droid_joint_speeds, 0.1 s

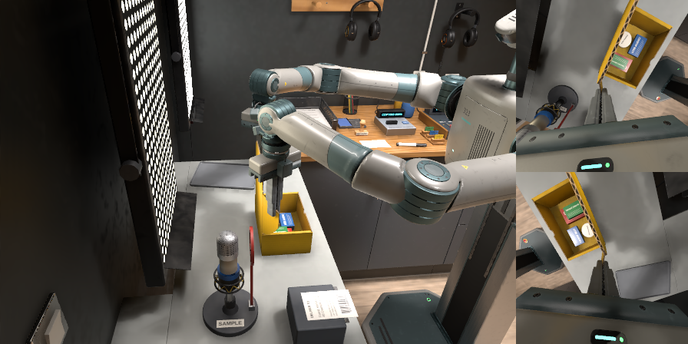R joints 93 20 -81 69 -91 100 -9, 733 -131 187, 0 0 -100, 85 -53 0, 2. L joints 92 20 -80 69 -92 101 -9, 732 132 187, 0 0 -100, -84 -54 0, 2. Torso joints 747. Base. Camera 853 892 754, -9 -86 -51, -100 10 1

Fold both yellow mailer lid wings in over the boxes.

[0.00, 0.00, 0.01, 0.10, 0.01, 0.01, 0.78, 0.98, 0.00, 0.01, 0.01, 0.11, 0.01, 0.02, 0.75, 0.97, 0.000, 0.000, 0.000, 0.00]
